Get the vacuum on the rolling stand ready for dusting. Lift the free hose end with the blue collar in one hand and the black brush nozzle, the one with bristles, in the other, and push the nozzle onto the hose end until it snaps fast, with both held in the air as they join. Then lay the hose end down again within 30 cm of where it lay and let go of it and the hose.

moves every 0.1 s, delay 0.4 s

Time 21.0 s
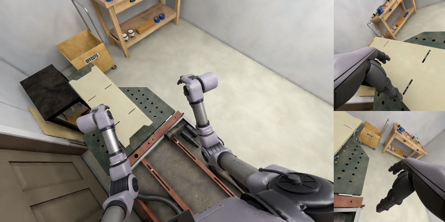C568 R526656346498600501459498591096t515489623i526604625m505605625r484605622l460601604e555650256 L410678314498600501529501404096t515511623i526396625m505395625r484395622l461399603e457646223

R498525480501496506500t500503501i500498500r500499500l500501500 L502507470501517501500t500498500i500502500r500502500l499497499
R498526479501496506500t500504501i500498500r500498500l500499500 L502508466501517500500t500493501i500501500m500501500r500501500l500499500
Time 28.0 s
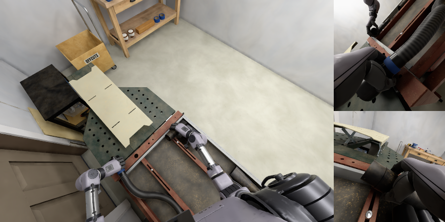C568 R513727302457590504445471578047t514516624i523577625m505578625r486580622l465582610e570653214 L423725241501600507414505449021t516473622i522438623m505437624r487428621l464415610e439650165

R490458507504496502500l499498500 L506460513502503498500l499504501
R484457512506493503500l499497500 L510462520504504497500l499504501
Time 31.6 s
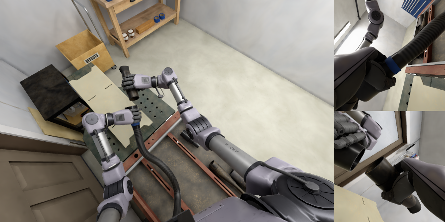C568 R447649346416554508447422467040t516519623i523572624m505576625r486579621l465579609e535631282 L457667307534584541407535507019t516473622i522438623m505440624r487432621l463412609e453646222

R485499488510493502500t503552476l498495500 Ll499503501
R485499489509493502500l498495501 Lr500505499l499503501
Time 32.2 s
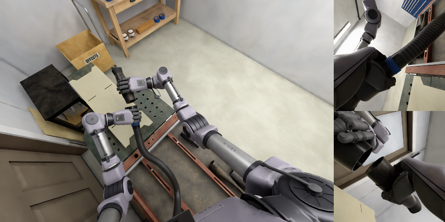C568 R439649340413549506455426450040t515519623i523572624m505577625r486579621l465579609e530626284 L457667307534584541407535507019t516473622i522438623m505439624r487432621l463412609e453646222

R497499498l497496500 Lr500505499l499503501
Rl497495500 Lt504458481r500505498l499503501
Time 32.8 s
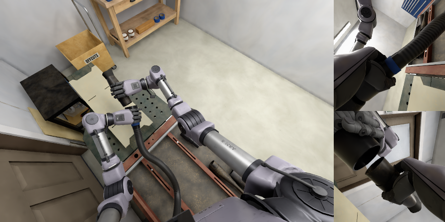C568 R434648336412547503461432438040t515519623i523572624m505577625r486580621l465580609e525621286 L457667307534584541407535507019t516473622i522438623m505439624r487433621l463412609e453646222

Rl496495500 Lr499505499l499503501
R501500501500501501500l496496500 Lr500505499l499503501
R505499503499505503500l496496500 Lr499505499l499503501
R510499505499510505500l496494500
R513499506498512505500l496494500
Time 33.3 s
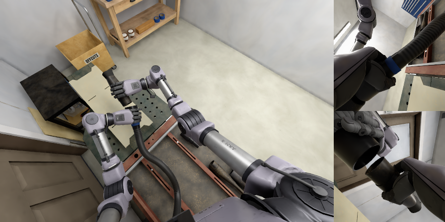C568 R434648336412547503461432438040t515519623i523572624m505577625r486580621l465580609e525621286 L457667307534584541407535507019t516472622i522438624m505439624r487433621l463412609e453646222

R513499506498512506500l496494501
R512497507499512506500i498474492l496494501
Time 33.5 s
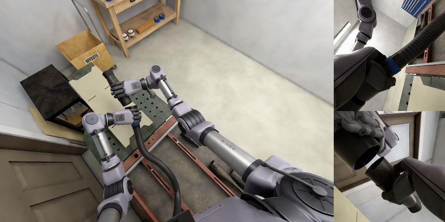C568 R435648337411546506461431439040t515519623i523572624m505577625r486580621l465580609e526623285 L457667307534584542407535507019t516472622i522438624m505439624r487433621l463412609e453646222

R512498506499512506500i498474492l496494501 Lt503459481r499506498l499503501
Ri498474492m500481493l496495500
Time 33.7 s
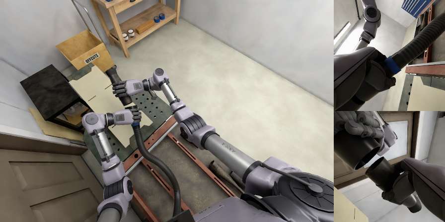C568 R438648338411543513458429444040t515519623i523572624m505577625r486580621l465580608e530629280 L457667307535584541407535507019t516472622i522438624m505439624r487433621l463412609e453646222

R502500501l496495500
Rl496495500
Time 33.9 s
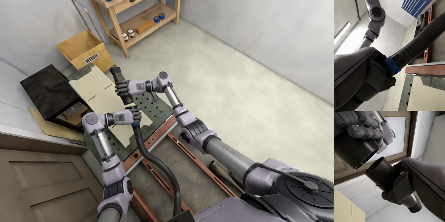C568 R440647340410539520456427448040t515519623i523572624m505577625r486580621l465580609e532634276 L457667307534584541407535507019t516472622i522438624m505439624r487433621l463412609e453646222

Rl496494500
Rl496494501 Li498524491m500510495r499505498l500503501
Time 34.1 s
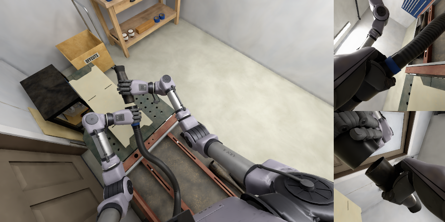C568 R442647341410537525455425451040t515519623i523572624m505577625r486580621l465580609e534637273 L457667307535584541407535507019t515472622i522438623m505439624r487433621l463411609e453646222

Rr501489498l496494501
Rl495494501
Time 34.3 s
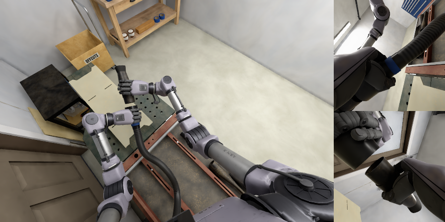C568 R442647341410536525456425451040t515519623i523572624m505576625r486580621l465580609e534636274 L457667307534584542407535507019t515472622i522438623m505439624r487433621l463411609e453646222

Rl495495500 Lt504459482r499504499l500502501
R500500499500501500500l495495500
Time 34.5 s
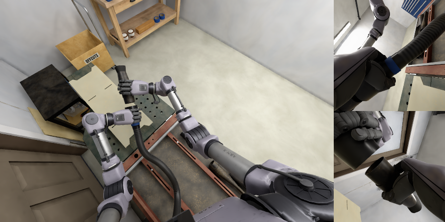C568 R442647341410536525456425451040t515519623i523572624m505576625r486580621l465580609e534636274 L457667307534584541407535507019t515472622i522438624m505439624r487433620l463411609e453646222

R500500498l495495500 Lr499504499l500502501
R501501496l495494500 Lr499505499l500502501
R501502495l495494500 Lr499505499
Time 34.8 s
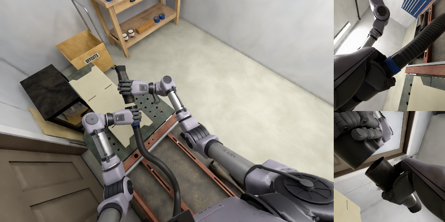C568 R442647341410536525456425451040t515519623i523572624m505576625r486580621l465580609e534636274 L457667307534584541407535507019t515472622i522438624m505439624r487432620l463411609e453646222

R502503494l495494501 Lr499505498
R502504492l495494501 Lr499505498
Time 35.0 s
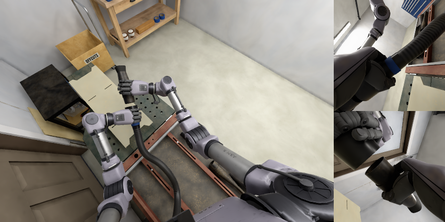C568 R442647340411536526455425452040t515519623i523572624m505576625r486580621l465580609e534637273 L457667307534584541407535507019t515473622i522438624m505439624r487432620l463411609e453646222

R502504492l495494501 Lr499505498
R502503492l494494500 Lr499504499
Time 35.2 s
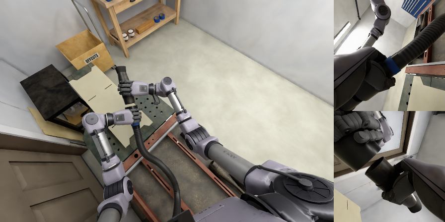C568 R442647339411536526455425452040t515519623i523572624m505576625r486580621l465580608e535638271 L457667307534584541407535507019t515473622i522438624m505439624r487432621l463410609e453646222

R502504493l494495500 Lt505459482r499504499
Rl494494500 Lr499504499
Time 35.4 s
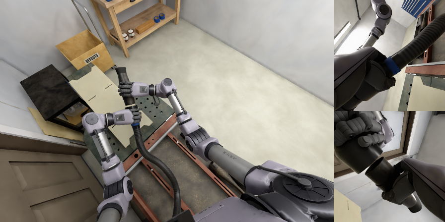C568 R443648338411536526455425452040t515519623i523572624m505576625r486580621l465580609e535639270 L457667307534584541407535507019t515473622i522438624m505439624r487432620l463410609e453646222

R500500499l494494500 Lr499504499
Rl494494501 Lr499504499
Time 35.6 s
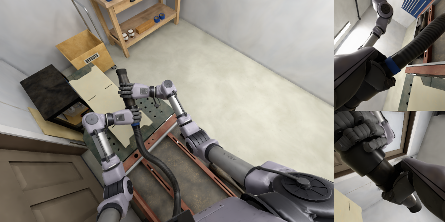C568 R443649336411536526455425451040t515519623i523572624m505576625r486580621l465580609e535640268 L457667307534584541407535507019t515473622i522438624m505439624r487432620l463410609e453646222

Rl494494501 Lr499504499
Rl494494501 Lr499505499
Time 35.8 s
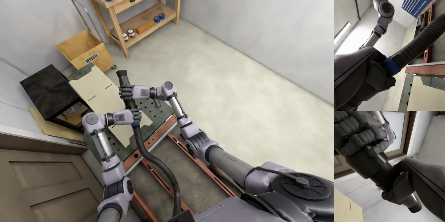C568 R444650335411536526455425451040t515519623i523572624m505576625r486580621l465580608e536641267 L457667307534584541407535507019t515473622i522438624m505439624r487432620l463411609e453646222

R500501498l494494500 L499498503r499505499
R501502496l494494500 L498497505r499505499
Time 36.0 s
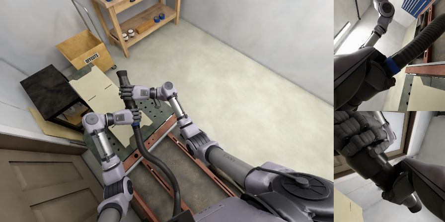C568 R443649335411536526455425451040t515519623i523572624m505576625r486580621l465580609e536641267 L457667307534584542407535507019t515473622i522438624m505439624r487432620l463411609e453646222

R501503495l494494500 L498497506r499505498
R502504494500500500500i498475492l494494500 L498496506r499505498
R502504494l494494501 L498495507r499505498
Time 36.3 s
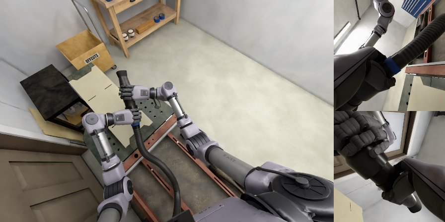C568 R443649335411536526455425451040t515519623i523572624m505576625r486580621l465580609e536641267 L457667307534584541407535507019t515473622i522438624m505439624r487432620l463411609e453645222

R502503493i498475493m500480493l494493501 L498495507r499504499
R502504492t506551477l494493501 L498494509r499504499
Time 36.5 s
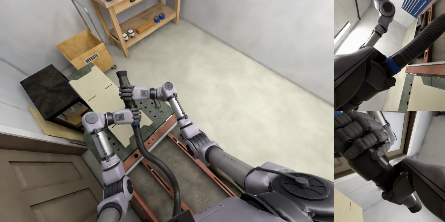C568 R444650334411536526455425451040t514519623i523572624m505576625r486580621l465580608e536641266 L457667308535584541407535507019t515473622i522438624m505439624r487432621l463411609e452645223

R503506491i499476493l493493500 L497494509t505455476i498527488m500511494r500505500l500503501
R504507490t510553475i498473490m500483495r501492500l501493501 L496493511
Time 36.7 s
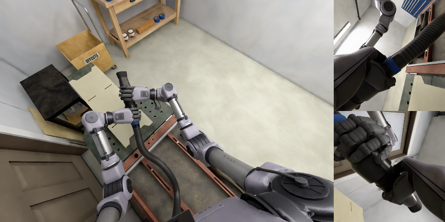C568 R444650333411536527455425451040t513519623i523572624m505577625r486580621l465580608e536642265 L456667309535584541407535507019t516473622i522438624m505439624r487432620l463411609e452645224

R504506491 L496493510
R503506491 L497493509t505456477i498526489r501507498l500503501
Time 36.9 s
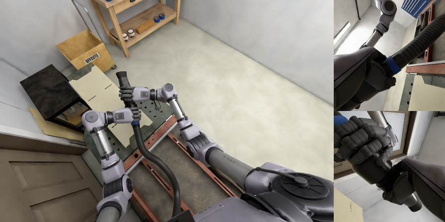C568 R444650333411536527455425451040t511519623i523571625m505576625r486581621l465582608e536642264 L456667309535584541407535507019t516472622i522437624m505439624r487432620l463411609e452644224

R503506491 L497494509499500499500
R503506491 L497494510
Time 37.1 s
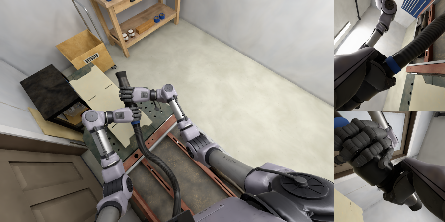C568 R444651332411536526455425451040t511519623i523571625m505576625r486581621l465582608e536643263 L456666310534584542406535507018t517472622i522438623m505439624r487433621l463411609e452644225

R504506491 L497493510
L497492510
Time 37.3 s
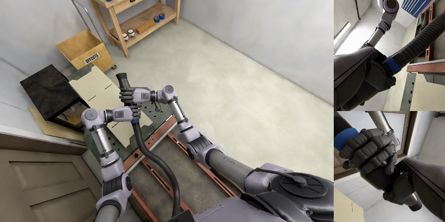C568 R444651331411536527455425451040t511519623i523571625m505577625r486581622l465582609e536643262 L456666311534584542406535507018t517472622i522438623m505439624r487433621l463411609e451643226

Rl501494501
hold
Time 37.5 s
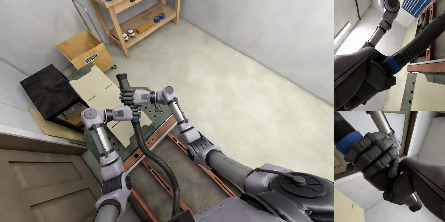C568 R444651330411536527455425451040t511519623i523571625m505577625r486581622l465582609e536644261 L456666312535584541407535508018t518471621i522437623m505440624r487434621l463411609e451643227

L496493508
Rl501494501
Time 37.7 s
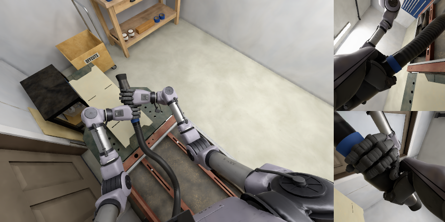C568 R444651330411536527455425451039t510519623i523571625m505577625r486581622l465582609e536644261 L456665312535584542407535508018t520471621i522436623m505440623r488434621l463411609e451643227

R504506494 L496494506
R503505496 L497495504
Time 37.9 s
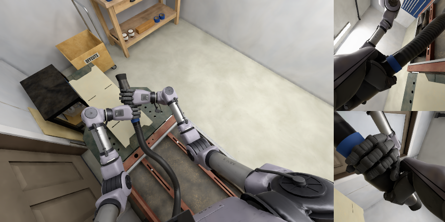C568 R444651330411536527455425451039t509520623i523571625m505577625r486581622l464583609e536644261 L456665313535584542407535508017t520470621i522436624m505440623r488434621l463411609e451643227

R503503498 L498496502
R503502500 L499497500
R502500502 L499499499
R501499504t510551476l500496501 L499500497
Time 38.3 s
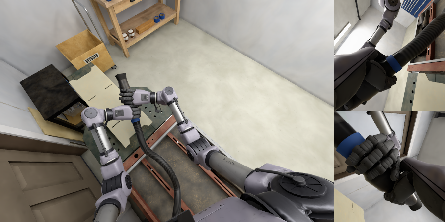C568 R444651330411536527455425451039t509520623i523571625m505577625r486581622l464583609e536644261 L456665312534584542406535508017t520471621i522436623m505440623r488434621l463411609e451643227

R500498504 L500500497
R500498504
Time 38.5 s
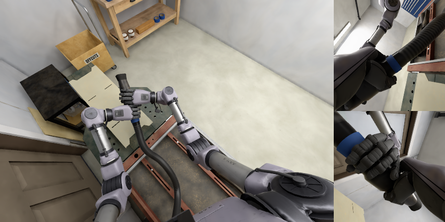C568 R444652330411536526455425452039t510520623i523571625m505577625r486581622l464583609e536644262 L456665312534584542406535507017t519471621i522437623m505440623r488434621l463411609e451643226

hold
Rt506551476l500499500 L500501498
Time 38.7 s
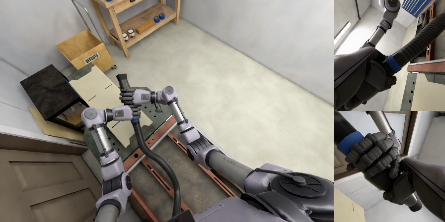C568 R444652330411537526455425452039t512520623i523571625m505577625r486581622l465582609e536643262 L456665312534584542406535507017t518471621i522437623m505440623r488434621l463411609e451643226

R500500500500500500500
hold
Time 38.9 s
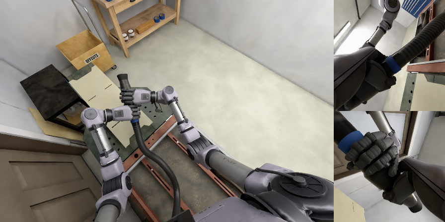C568 R444652331411537526455425452039t513520623i523572624m505576625r486580622l465581610e536643262 L456665311534584541406535507017t518471621i522438623m505440623r487434621l463411609e451643226

Rt505551476r501492499l500498500 Lt505457477l500503501
hold
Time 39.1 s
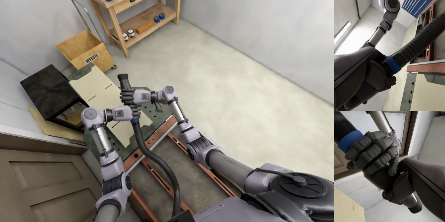C568 R445652331411537527455425452039t514520623i523572624m505576625r486580622l465581610e536643262 L456665311534584541406535507017t518471621i522438623m505440623r487434621l463411609e451643226

hold
R500500500500500500500
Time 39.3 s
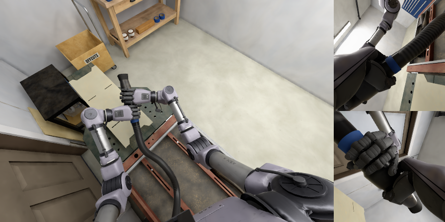C568 R445652331411537527454425452039t513520623i523572624m505576625r486580622l465582610e536644262 L456665311535584541407535507017t518471621i522438623m505440623r487434621l463410609e451643226

Rt504551476l501497500
hold
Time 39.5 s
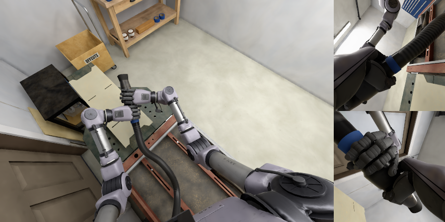C568 R445652330411537527454425452039t513520623i523572624m505577625r486580622l465582609e536644262 L456665311535584541407535507017t518471621i522438623m505440623r487434621l463410609e451643226

Lt506457477i498526490l499504501
Rl502495501 Ll499504501
Rt503540485i498479494m500487496r501494499l501496501 Ll500505501
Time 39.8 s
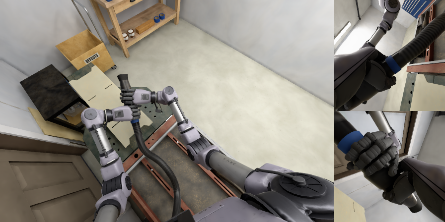C568 R445652330411537527454425452039t512520623i523572624m505577625r486580622l465582609e536644261 L456666311535584541407535507017t518471621i522438623m505440623r487434621l463410609e451643226

Rt500514497i499493499m500495499r500498500l500499500 Li498526489l499503501
Rt500499500i500500501m500501500r500501500l500501500 Lt506457477l499503501
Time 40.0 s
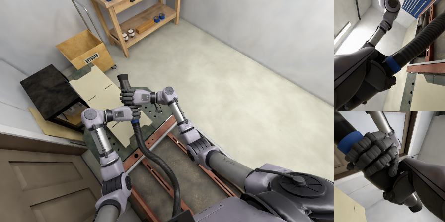C568 R445652330411537527454425453039t511520623i523571624m505577625r486581622l465582609e536644261 L456666311535584541407535507017t518471621i522438623m505440623r487434621l463410609e451643226

Ri500501500 Ll499502500
Rt499500500r500501500l500501500 Lt506457477l499503501
Rt499500500m500501500r500501500l500501500 Ll499503501
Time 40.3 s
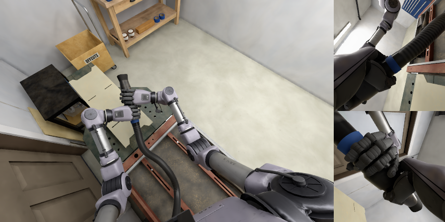C568 R445652330411537526454425453040t511520623i523572625m505577625r486581622l465582609e536644261 L456666311535584541407535507017t518471621i522437623m505440623r487434621l464413609e451643226

Rt499499500i500502500m500503500r500503500l499503500 Ll498502500
Rt500493500i501507500m500507500r499506500l499506500 Li498525490l499503501
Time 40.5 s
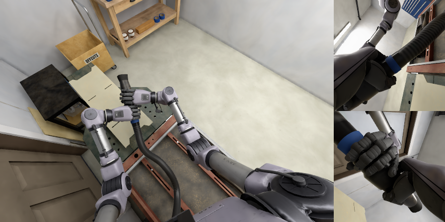C568 R445652330411537527454425452043t512517623i523574625m505578625r486582622l464583609e536644261 L456666311535584541407535508017t519471621i522438623m505440623r487434621l463412609e451643226

Rt502490501i501512501m500509500r499509500 Ll498503501
Rt503488501i501516500m500510500r499510500l499504499 Lm500510495l498502500
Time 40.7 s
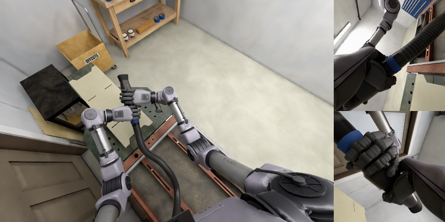C568 R445652330411537527454425452044t512517623i523574625m505578625r486582622l464584609e536644261 L456666311535584541407535508017t519471621i522438623m505440623r487434621l463412609e451643226

Rt502490501m500510500r499510500l498507497 Ll498502500
Rt501495501i500505500m500506500l499506498 Ll498502500
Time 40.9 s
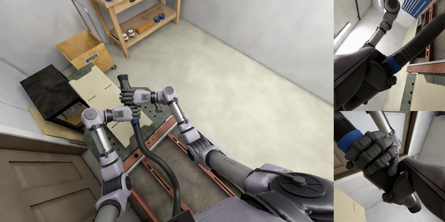C568 R444652330411537527454425452050t512515623i523577625m505582625r486585622l463587609e536644262 L456666311535584541407535508017t520471621i522438623m505440623r488435621l463412609e451643226

Rm500502500r500502500 Lr500505499l498501500
Ri500499500m500498500r500499500l500501500 Ll498501500
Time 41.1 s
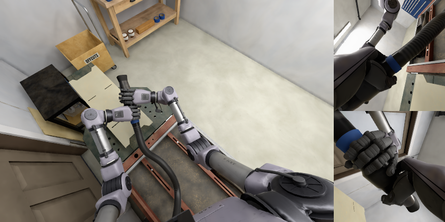C568 R445652330411537527454425452065t514507624i524587626m505588625r485591622l463590609e536644262 L456666311535584541407535507017t520471621i522438623m505440623r488435621l463412609e451644226

R500499500m500498500r500495500l501497501 Lr500505499l498501500
R504497500 Lr500506498l498501500
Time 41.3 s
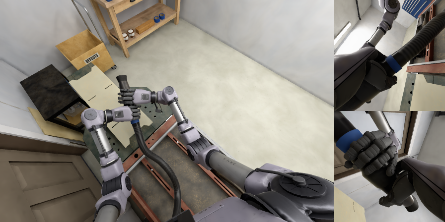C568 R445652330411537527454425452076t514502624i525592625m505594625r485597622l462593608e536644262 L456666311535584541407535507017t521471621i522438623m505441623r488435621l464413610e451644226

R510493500500500501500t501498500i500502500m500501500r500498500l500499500 L500499500l498500500
R520490497l499503499 L499500498499499500500l498500500
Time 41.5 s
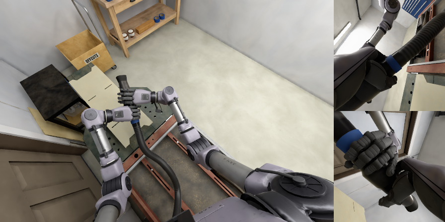C568 R445652330411537527454425452075t514502625i525592625m505593625r485597622l462595607e536644262 L456666311535584541407535507017t521471621i522438623m505441623r488435621l464413610e451644226

R529487493t500498500i500502501m500502500r500502500l499505498 L497501494498499500500t503457477l498500500
R537487491t500498500i500502500m500503500r500502500l499505498 L493504485496497501500l498501500
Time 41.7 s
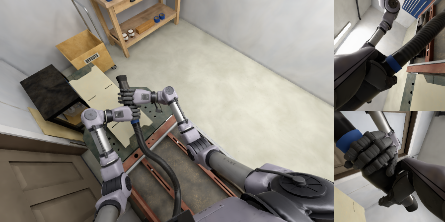C568 R445651330411537527454425452075t514502625i525591625m505592625r485593622l463590609e537644261 L456666311535584541407535507017t521471621i522438623m505441623r488435621l464413610e451644226

R541486491t500498500i500502500r500502500 L490508477494495502500l498502500
R543487493t500497500i500503500m500503500r500502500l499504498 L486511468492493502500l498502500
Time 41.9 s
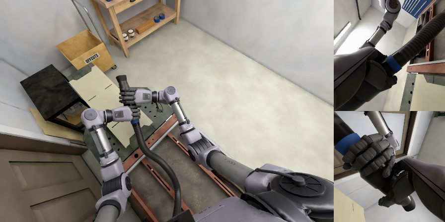C568 R449649330411536527455425452077t515501625i525593625m505593625r485593622l463589609e539645260 L456666311535584541407535507017t521471621i522438623m505440623r488435621l463412610e451644225

R543488495m500503500r500503500 L483513461490492502500l498502500
R542490497t500498500i500502500l499504498 L480515456488491503500l500503501
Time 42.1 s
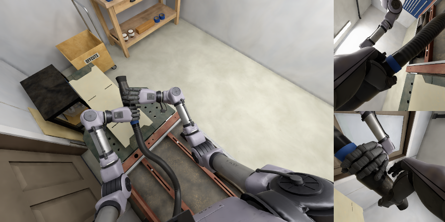C568 R457647328411537527455425452079t515499625i525594626m505594626r485595622l463592608e545648257 L454666308534585540406535504017t520471621i522438623m505440623r488435621l463412609e451645223

R536492497t500498500 L480515456488490503500
R526494499 L480515457488490503500
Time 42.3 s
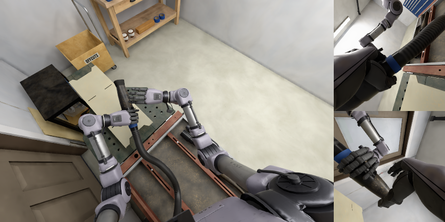C568 R465644326411537527455425452083t515498625i525596626m505596626r485596622l462592608e553650256 L452669301530588537406533498017t519471621i522438623m505440623r488435621l464414609e450647217

R516496499 L479515456489491503500
R507498500 L479515456489491502500
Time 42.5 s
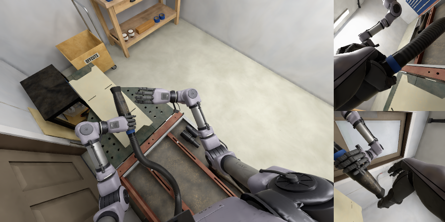C568 R475641325411537527455425452086t515496625i525597626m505598626r485597622l462592608e563651255 L447672292526591531405531489017t519471621i522438623m505440623r488435621l464414610e448650209

L479515456488490502500
L480516456488490503500
